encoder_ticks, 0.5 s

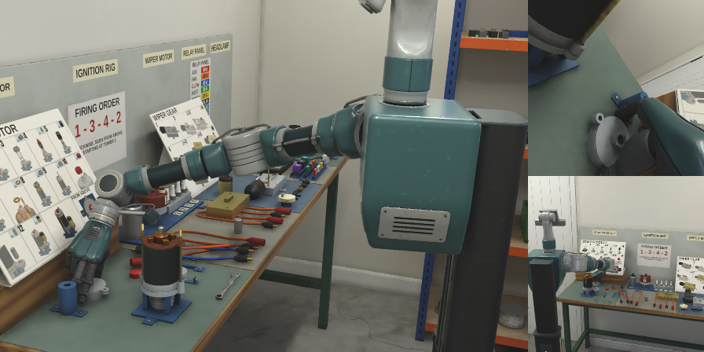R joints 70 30 -86 39 124 -61 -102, 678 -185 19, 21 1 -98, -1 100 0, 95, tips 15 -9 124, 23 102 125, 6 100 125, -10 40 66, -22 39 59. Torso joints 781. Base. Camera 158 1017 656, 11 -95 -28, -99 -13 4
2839,2386,1066,2489,3464,1358,882,95,15,-9,124,23,102,125,6,100,125,-10,40,66,-22,39,59,781,0,0,2048

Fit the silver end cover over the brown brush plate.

2841,2389,1061,2513,3456,1373,896,96,15,-9,124,24,103,125,6,111,124,-10,40,66,-21,39,59,781,0,0,2048
